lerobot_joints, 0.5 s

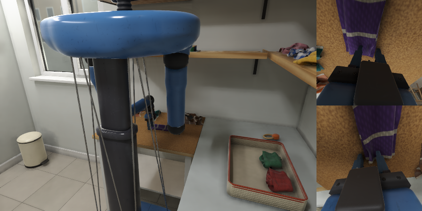R joints -10 2 97 0 -97 -80, 455 -150 794, 5 1 -100, 100 0 5, 40. L joints -21 5 94 -1 -96 -70, 456 75 794, 5 0 -100, -100 1 -5, 40. Torso joints 698. Base. Camera -774 -432 1460, 88 32 -35, 33 -94 -2
{"right_j1.pos": -10.0, "right_j2.pos": 2.1, "right_j3.pos": 97.5, "right_j4.pos": -0.1, "right_j5.pos": -96.7, "right_j6.pos": -79.9, "right_grip.pos": 43, "left_j1.pos": -21.0, "left_j2.pos": 5.4, "left_j3.pos": 93.5, "left_j4.pos": -1.0, "left_j5.pos": -96.1, "left_j6.pos": -69.6, "left_grip.pos": 42, "t1.pos": 697.6, "forward.pos": 0.0, "left.pos": 0.0, "turn_left.pos": 0.0}

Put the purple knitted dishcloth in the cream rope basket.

{"right_j1.pos": -10.1, "right_j2.pos": 2.4, "right_j3.pos": 96.7, "right_j4.pos": -0.6, "right_j5.pos": -95.3, "right_j6.pos": -79.8, "right_grip.pos": 26, "left_j1.pos": -21.0, "left_j2.pos": 5.7, "left_j3.pos": 92.8, "left_j4.pos": -1.4, "left_j5.pos": -94.8, "left_j6.pos": -69.7, "left_grip.pos": 26, "t1.pos": 697.3, "forward.pos": 0.0, "left.pos": 0.1, "turn_left.pos": 0.0}
